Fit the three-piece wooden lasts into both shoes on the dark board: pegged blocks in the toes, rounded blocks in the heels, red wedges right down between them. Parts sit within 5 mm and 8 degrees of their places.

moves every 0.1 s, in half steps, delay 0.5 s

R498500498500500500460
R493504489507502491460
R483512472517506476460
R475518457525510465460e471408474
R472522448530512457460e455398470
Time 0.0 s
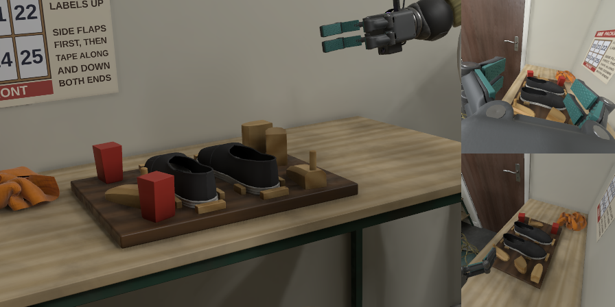C515 R551533555415506448449512585112e708483560

R472524448532512456463e438378462
R475522457529512459500e421370456
R478522463525510465500e413376453
R482520465522508469500e406382446
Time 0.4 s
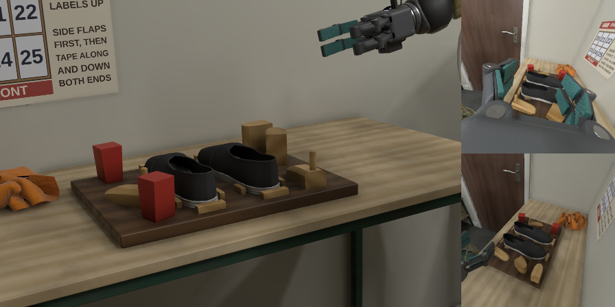C515 R548536550415524453454510588071e704472557

R482518467522508471500e395384436
R482518467520506470500e386388427
R484520470520506470500e383398421
R485522472520506472500e380410414
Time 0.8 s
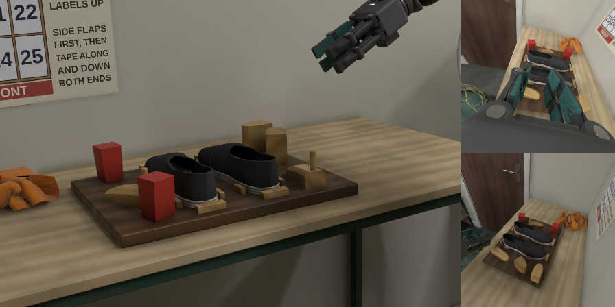C515 R543541541424556468464503593034e689447549

R487522474518506472500e376418410
R485522474518506472500e373428401
R485524474517506474500e370440395
R487530474517508474500e367452390
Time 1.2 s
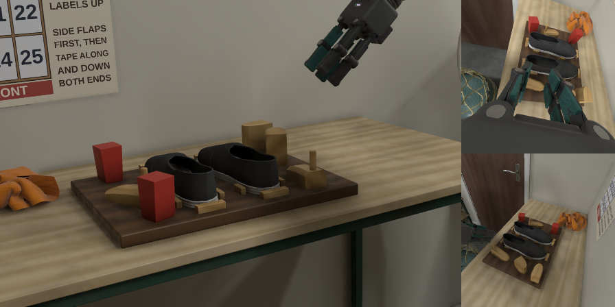C515 R539545534437576482468496595034e666423534

R489532478520508472500e365466390
R489534478520506472500
R489536478517504474500
R491540479513504479500
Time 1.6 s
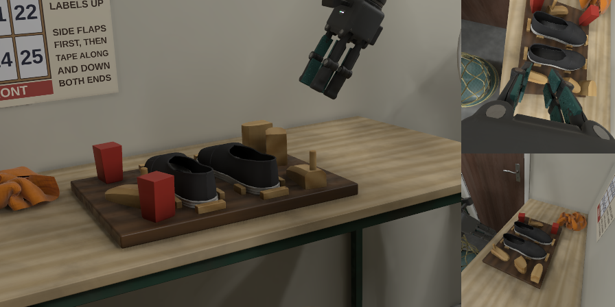C515 R537551529453588496471489595034e639408513

R492540483508504485500
R497532492505502493500
R499522496
R500512498
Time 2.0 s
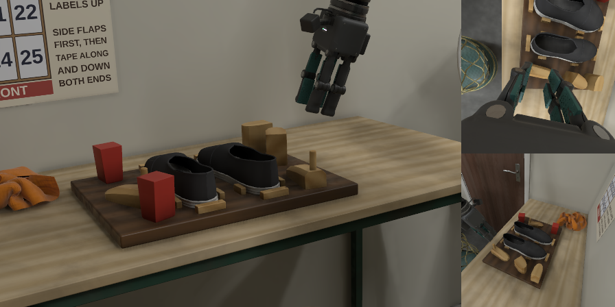C515 R534558524472595510473482594034e610403489

hold
R500502500
hold
hold
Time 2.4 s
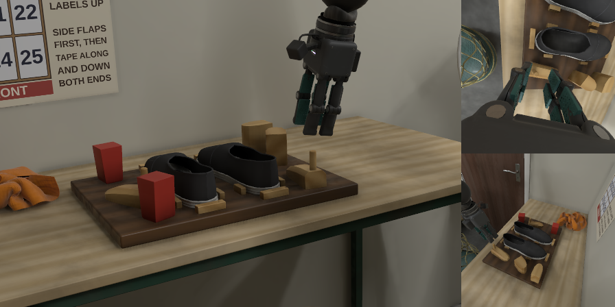C515 R533565522479597515473480594034e596406481

R499506504495500493500e499506524
R499516508490500485500
R498524512485500478500
R499526510481500475500
R499528508484502480500
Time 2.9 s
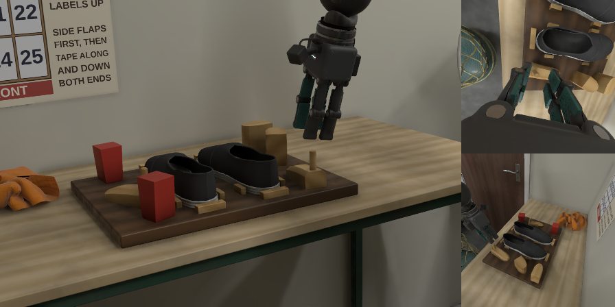C515 R533566522479597515473480594034e595406481

R499532508490502487500
R499536504
R500536500
R500522500
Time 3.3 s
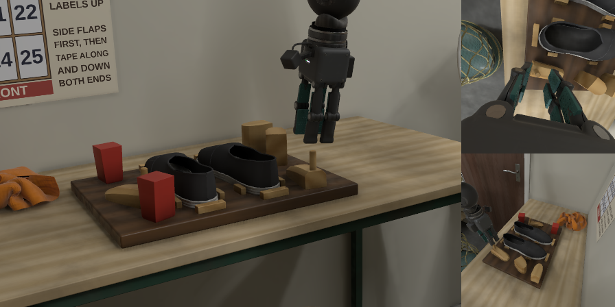C515 R533570523491599506471491595034e592410491

hold
hold
hold
R500500500500500500466
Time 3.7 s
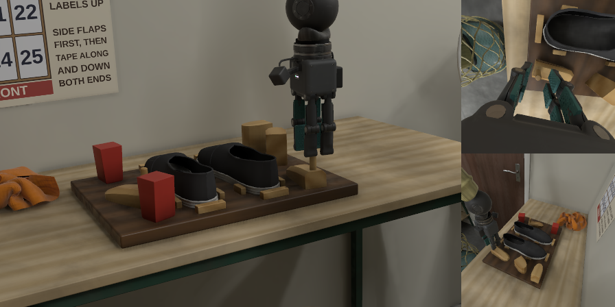C515 R533577525499600499472500596034e585416497

hold
hold
hold
R500494500
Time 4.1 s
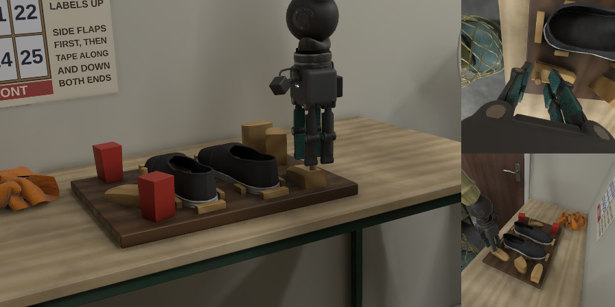C515 R533579525499600500472500596034e584416497

R498474500
R496448498e537476482
R491422495500498500500e550466472
R479406493e553464462
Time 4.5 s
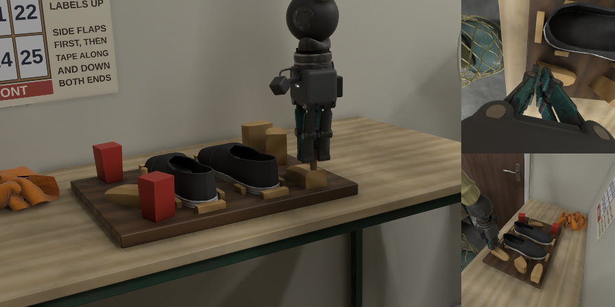C515 R533579525499600500472500596005e584416497

R459408487500496500500e539472463
R440420480500494498500e516484466
R419446474500492498500
R405472468500490500500
